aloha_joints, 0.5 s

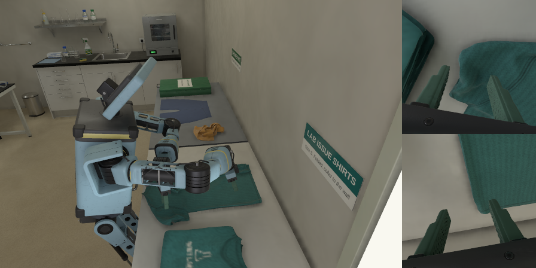R joints 106 35 -108 91 75 -69 72, 564 -213 159, 28 -8 -96, 21 98 -2, 54. L joints 86 -9 -101 105 -112 71 -60, 207 -175 113, -7 -27 -96, -6 96 -27, 53. Torso joints 495. Base. Camera 122 -1123 1042, 25 83 -50, 95 -30 -3
[1.509, -0.164, -1.758, 1.832, -1.947, 1.236, -1.051, 0.48, 1.851, 0.616, -1.881, 1.587, 1.313, -1.206, 1.260, 0.49, 0.495, 0.000, 0.000, 0.000]

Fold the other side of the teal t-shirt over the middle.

[1.485, -0.212, -1.777, 1.787, -1.984, 1.216, -1.039, 0.51, 1.840, 0.591, -1.882, 1.530, 1.300, -1.177, 1.242, 0.49, 0.494, 0.000, 0.000, 0.000]
